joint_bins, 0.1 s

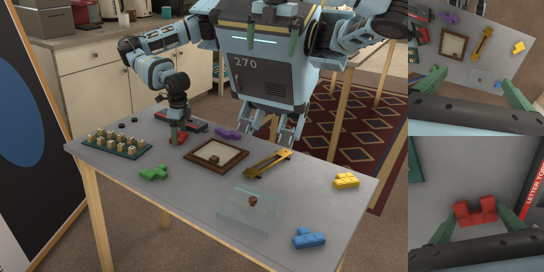R joints 98 47 -94 124 67 -82 -27, 386 -183 22, 0 0 -100, -96 -28 0, 83. L joints 146 38 -79 111 -59 106 -100, 392 150 398, 0 -1 -100, 0 100 -1, 110. Torso joints 381. Base. Camera 1265 483 629, -74 -47 -49, -54 84 0

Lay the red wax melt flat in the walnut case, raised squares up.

128 128 128 128 128 128 128 181 128 128 128 128 128 128 128 255 128 128 128 128
